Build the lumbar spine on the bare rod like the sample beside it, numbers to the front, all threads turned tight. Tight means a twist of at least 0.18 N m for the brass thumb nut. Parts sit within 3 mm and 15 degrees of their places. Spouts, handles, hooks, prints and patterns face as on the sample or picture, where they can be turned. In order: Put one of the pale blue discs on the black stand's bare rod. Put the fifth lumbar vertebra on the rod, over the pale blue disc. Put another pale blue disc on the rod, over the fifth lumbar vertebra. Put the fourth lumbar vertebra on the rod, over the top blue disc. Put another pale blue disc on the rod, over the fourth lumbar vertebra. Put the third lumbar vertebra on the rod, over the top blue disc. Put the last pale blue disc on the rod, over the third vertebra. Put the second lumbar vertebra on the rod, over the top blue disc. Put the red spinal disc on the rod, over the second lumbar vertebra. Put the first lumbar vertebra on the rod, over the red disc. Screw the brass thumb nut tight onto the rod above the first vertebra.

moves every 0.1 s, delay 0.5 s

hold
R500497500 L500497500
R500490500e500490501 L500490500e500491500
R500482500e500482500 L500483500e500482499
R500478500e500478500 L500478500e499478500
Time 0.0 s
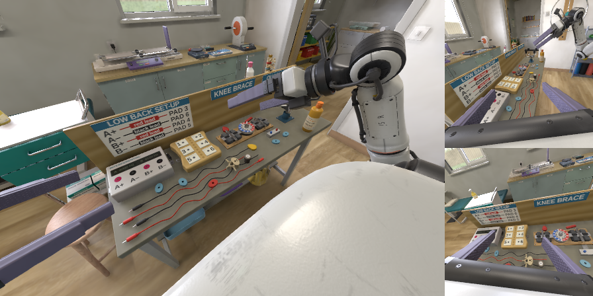C546 R523556353438558553578535553128e609576304 L441565289552534578585494447128e415600188 E462545

R500477500e500477501 L500477500e498478502
R500479500e500479500 L500479500e500479500
R500486500e499485496 L500485500e504483497
R500494500
hold
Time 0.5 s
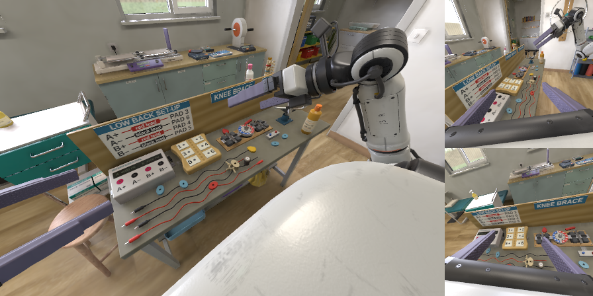C546 R523555353438558553578535553128e609576305 L441565289552534578584494447128e414601189 E462545

hold
hold
hold
E498499
E482490
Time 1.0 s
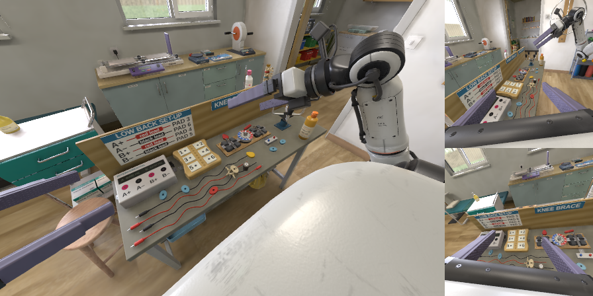C546 R523556353438558553578535553128e608576304 L441566289552535578585494447128e415600188 E462545

E455475
E432462
E426459
E444469
hold
hold
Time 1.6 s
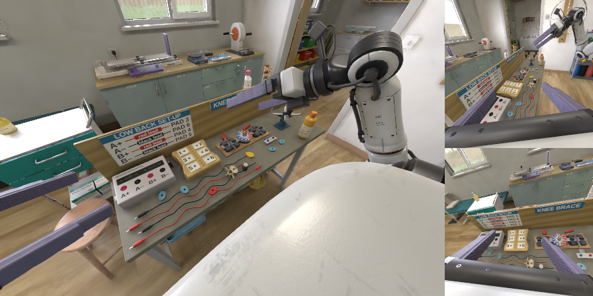C545 R520556353437558552577535554128e607576306 L440566287550534579586494448128e416600187 E461545

hold
hold
hold
hold
hold
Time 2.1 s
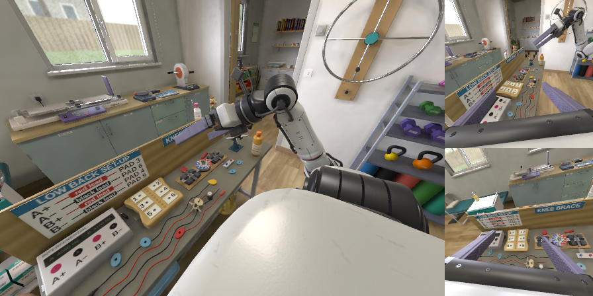C535 R482559350424558529556535575128e579579333 L425569263523534591597494478128e434604160 E443534

hold
R499501499499500500500
R497501497498500500500
R495502496497499500500e495501502
R493503495496499501500e492503502
R492503493495499501500e492503503
R491504491494499500500e490501505
R489505490493499500500e489500505
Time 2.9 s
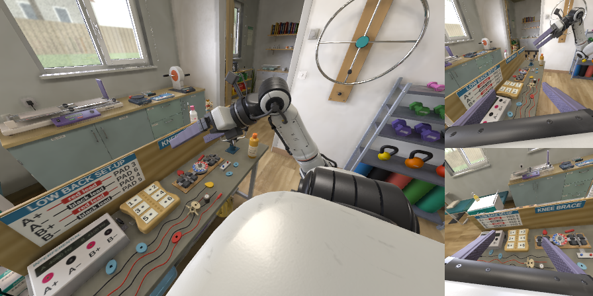C534 R480560349424559528555535576128e577580334 L425569262522535591598494479128e435604159 E442534

R487505489493499500500e487500506
R486505487492498499500e485500507
R485506485491498499500e484499507
R485506483491498498500e484499508
R485506482491498497500e482498509
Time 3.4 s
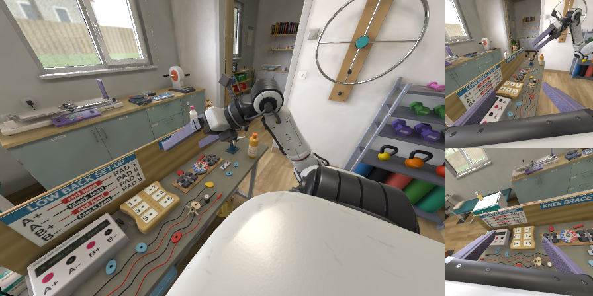C534 R475562346423561521553543573128e573580335 L425569262522535591598494479128e435604159 E442534

R484507481491498497500e481497509
R484507480491499496500e480496509
R485507479492499495500e479493510
R486508479492499494500e480491510
R488509480492500493500
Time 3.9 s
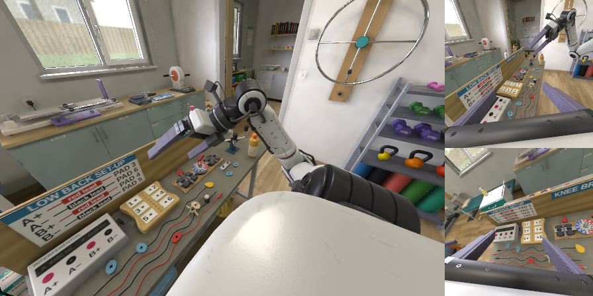C535 R467565337425565508553553567128e565580339 L425570262522535591598494479128e435604158 E442534

R489509480493500492500
R491509480494500492500e479486508
R493510483496502491500e482483509
R495511486497503490500e482482508
R496512488498504489500e482481508
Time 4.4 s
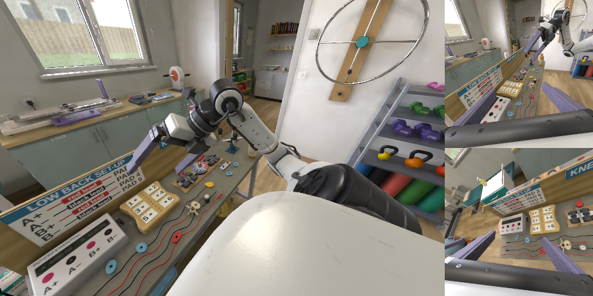C534 R459570326432573496558557558128e554576345 L425569262522535591598494479128e435604159 E442534

R498513490499505489500e483479507
R500513494500506489500e484478506
R502512498501508489500e487477506
R504512502502509489500e489475505
R506511505504510489500e489475504
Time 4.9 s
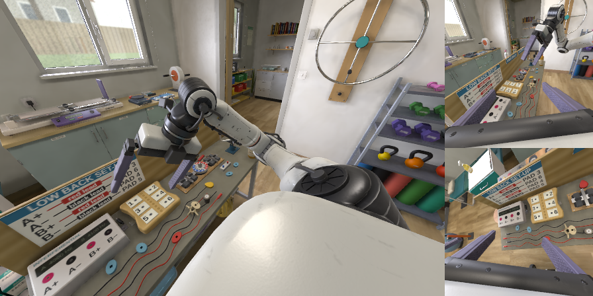C534 R454576317446584491570550551128e542568350 L425569262522535591598494479128e435604159 E442534

R507510509505511490500e491475503
R508509512506511491500e494476503
R510508515506512491500e495476502
R511506518507514492500e496475501
R512505520507514492500e498475500 Le501498499
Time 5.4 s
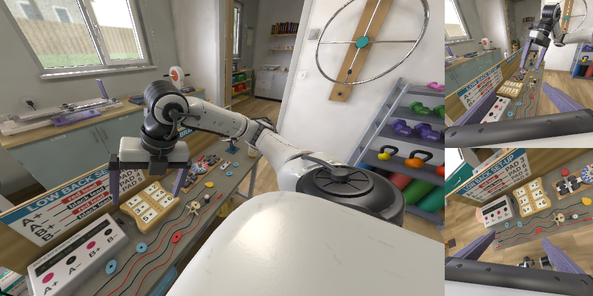C534 R455582315465594500586532540128e534556353 L425569262522535591598494479128e435604159 E442534

R513503521507514493500e498477499
R513501522508514494500e500477499
R514500522508513495500e501478498
R514498522508513496500e502481498
R514497522508513496500e502482498
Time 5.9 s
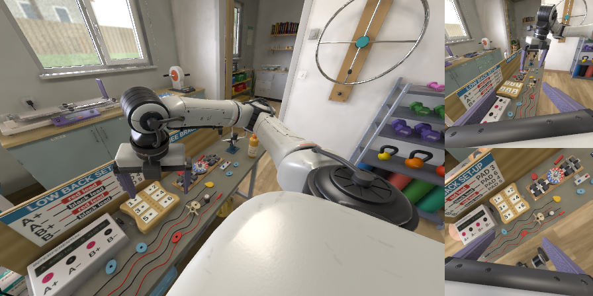C535 R460587324483597518597513520128e530542355 L425569262522534591598494479128e435604159 E442534

R513497520507512497500e502482497
R513496519506511498500e503486497
R513496517506511498500e504487498
R512496515506510498500e502489498
R510496513505508499500e502489497
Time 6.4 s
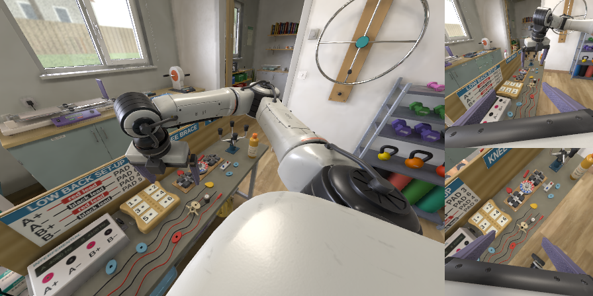C534 R468587336500594535600502494128e530529354 L425569262522534591598494479128e435604158 E442534

R508496511504506499500e503491498
R507496509503505499500e501494498
R505498507503504499500e501496499
R503499504502503500500e500497499
hold
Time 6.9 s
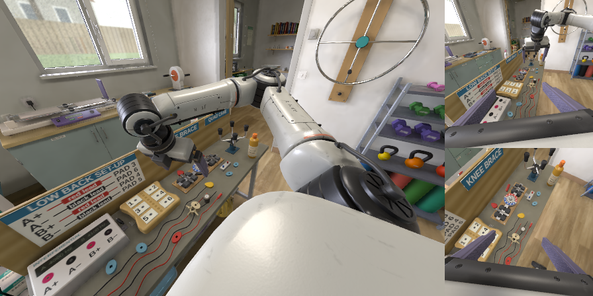C534 R475585345512589544597500474128e532522353 L425569262522535591598494479128e435604158 E442534

hold
R500500500
hold
hold
B500500501
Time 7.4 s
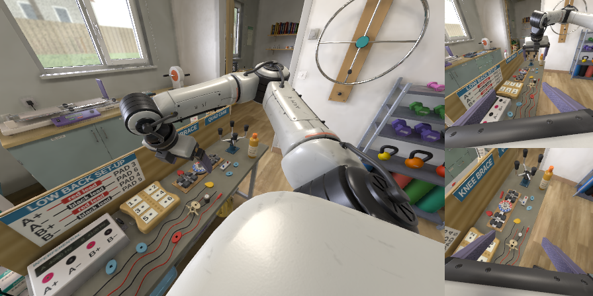C535 R478583349517587547594500466128e533518352 L425569262522534591598494479128e435604158 E442534

B500500506
B500500512
B500500518
B500500524
R499500500 L500500499 B500500530
B500500536
B500500542
B500500547
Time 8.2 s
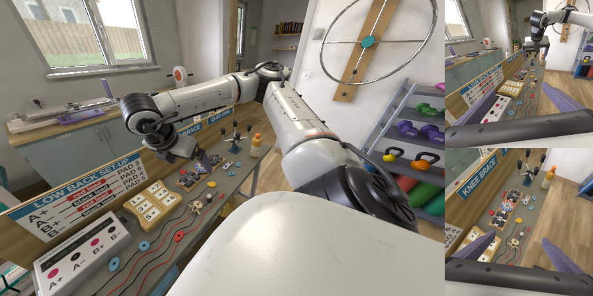C535 R478583349517587547594500466128e534518352 L425569262522535591598494479128e434604159 E442534

B500500551
B500500556
B500500561
R499500499 B500500565
B500500568
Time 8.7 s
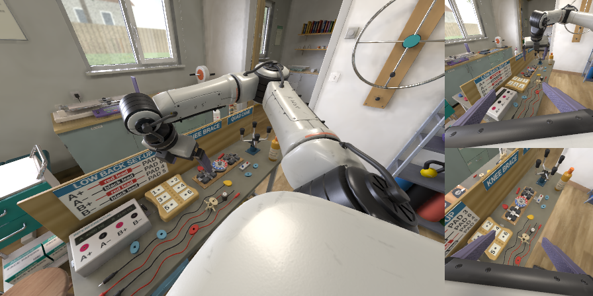C535 R478583349517587547594500466128e535518351 L425569261522535591598494479128e434604160 E442534

R500500500500499500500 B500500572
R500500500 L500500499 B500500575
B500500577
B500500579
B500500581
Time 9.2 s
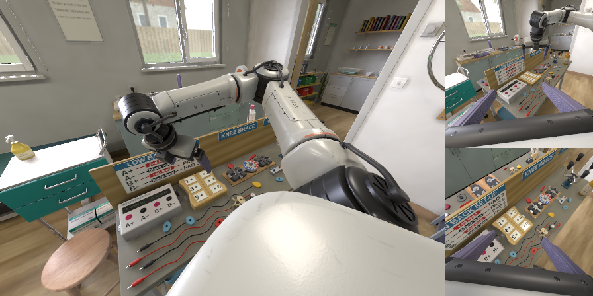C535 R478584349517587547594500466128e536518351 L425569261522534591598494479128e433604160 E442534

B500500582
B500500582
B500500582
B500500582
B500500582
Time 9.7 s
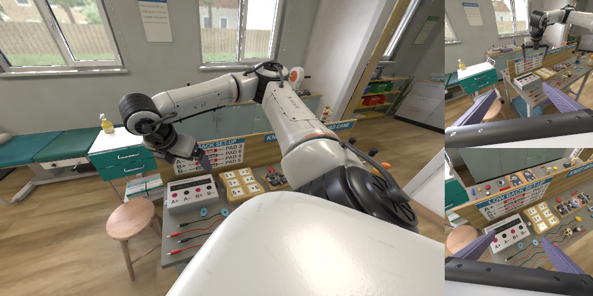C535 R478584349517587547594500467128e537518351 L425569261522534591598494479128e433604161 E442534

B500500581
B500500579
B500500576
B500500573
B500500571
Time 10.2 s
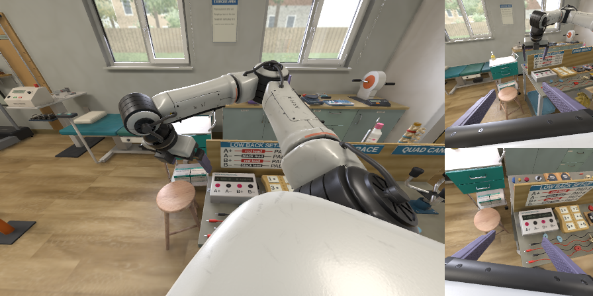C535 R478584349517587547594500467128e537518351 L425569261522534591598494479128e433604161 E442534

B500500568
B500500564
B500500559
L500500501 B500500555
B500500550
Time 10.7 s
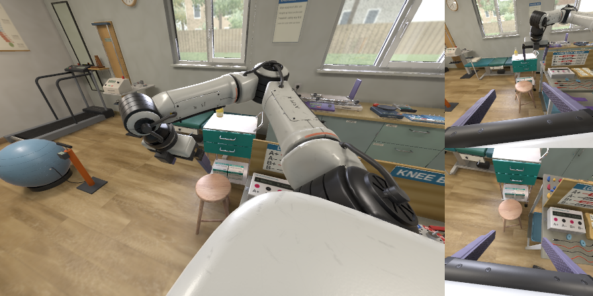C535 R478584349517587547594500467128e536518351 L425569261522534591598494479128e433604160 E442534

B500500545
R501500500 B500500540
B500500534
B500500528
L501500501 B500500523
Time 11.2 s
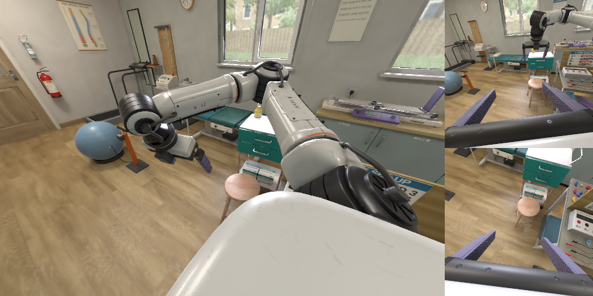C534 R478584349517587547594500467128e535518351 L425569261522534591598494479128e434604160 E442534

B500500517
R501500501500501500500 B500500510
hold
hold
hold
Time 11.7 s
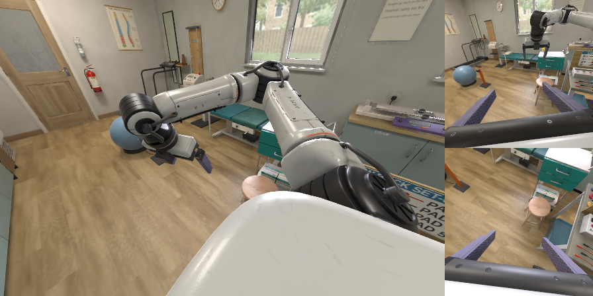C534 R478584349517587547594500467128e534518352 L425569261522534591598494479128e434604159 E442534

hold
hold
B498500500
B494500499
B490500499
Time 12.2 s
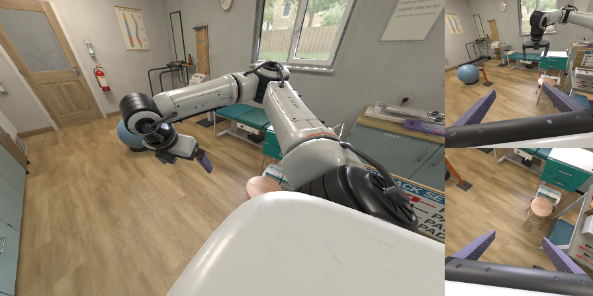C535 R478584349517587547594500466128e533518352 L425569262522534591598494479128e435604158 E442534

B486500499
B481500498
B477500497
B473500497
B469500496
B465500496
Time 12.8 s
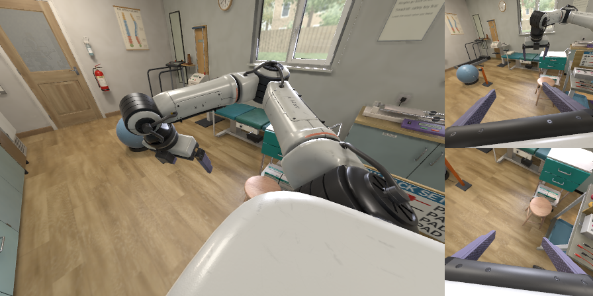C535 R478584349517587547594500466128e532518352 L425569262522534591598494479128e434604159 E442534

B462500496
B458500495
B455501494
B451501494
B448500494
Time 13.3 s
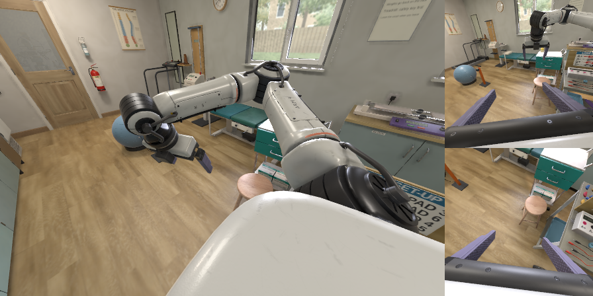C535 R478584349517587547594500466128e531518353 L425569262522534591598494479128e434604159 E442534

B445500494
B442500493
B440500493
B438501493
B435501492
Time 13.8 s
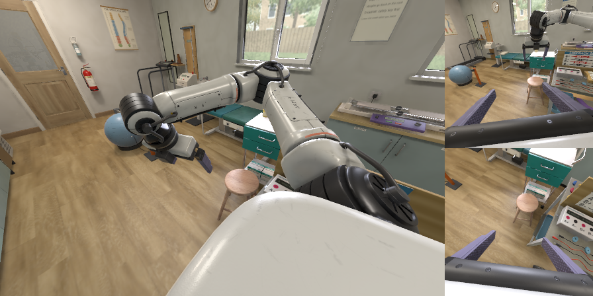C535 R478584349517587547594500466128e530518353 L425569262522534591598494479128e433604160 E442534

B433500492
B432500492
B430501492
B429501492
B428500492
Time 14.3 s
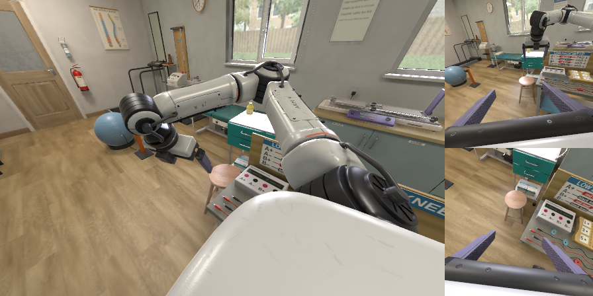C535 R478584349517587547594500466128e530518354 L425569262522535591598494479128e432604160 E442534

B428500491
B427501491
B427501491
B427501492
B427500492
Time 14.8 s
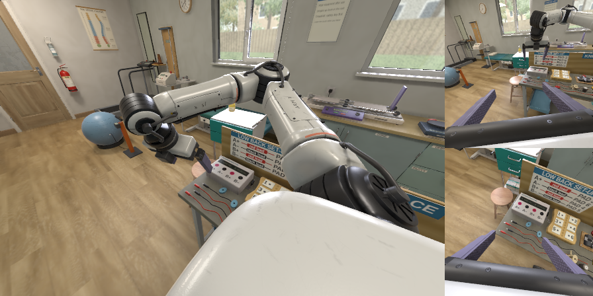C534 R478583349517587547594500466128e529518354 L425569262522534591598494479128e432604160 E442534

B427500491
B428501491
B430501492
B431500492
B432500492
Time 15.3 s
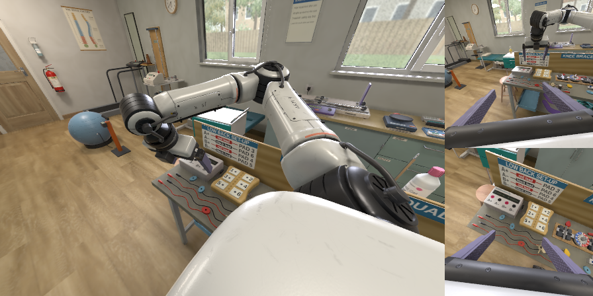C534 R478584349517587547594500466128e529518354 L425569262522534591598494479128e432604160 E442534

B434501492
B436501493
B438500493
B441500493
B444500493
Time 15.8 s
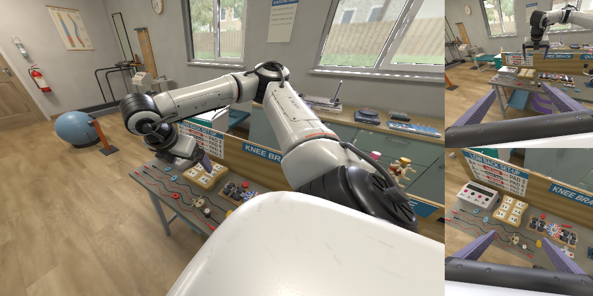C534 R478584349517587547594500466128e529518354 L425569262522534591598494479128e432604160 E442534

B446500494
B449501494
B453501494
B456500495
B459500496
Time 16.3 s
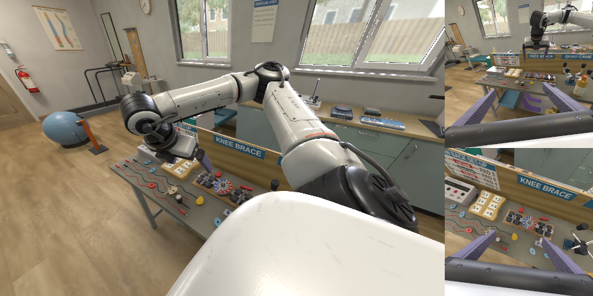C535 R478584349517587547594500466128e530518353 L425569262522534591598494479128e432604160 E442534

B463500496
B467500496
B471500496
B475500497
B479500498
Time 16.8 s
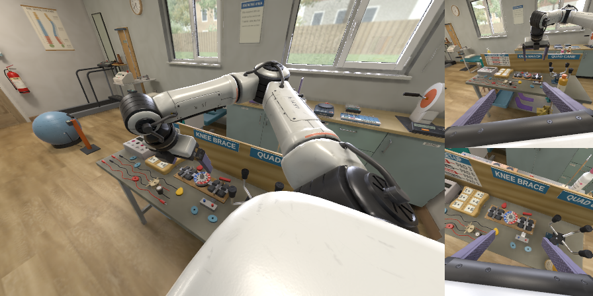C534 R478584349517587547594500466128e531518353 L425569262522534591598494479128e433604159 E442534

B483500498
B487500498
B492500499
B496500500
hold
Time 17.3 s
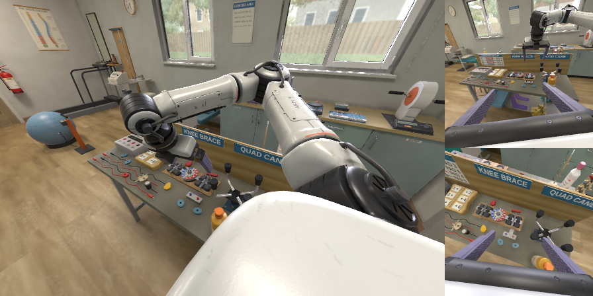C534 R478583349517587547594500466128e532518352 L425569262522534591598494479128e434604159 E442534

hold
hold
hold
R498506500500500500460e498497499
R495515501500500500460e495495498
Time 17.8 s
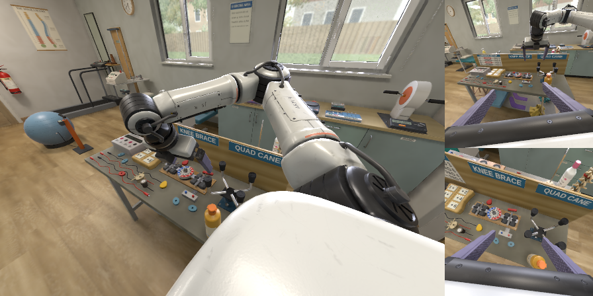C534 R478584349517587547594500466128e533518352 L425569262522534591598494479128e435604158 E442534

R492527502500499500460e489502499
R489538502e484511501
R487545503500499500460e482518502
R488548503500499500460e482523502
R493549504500499501475
R498550505
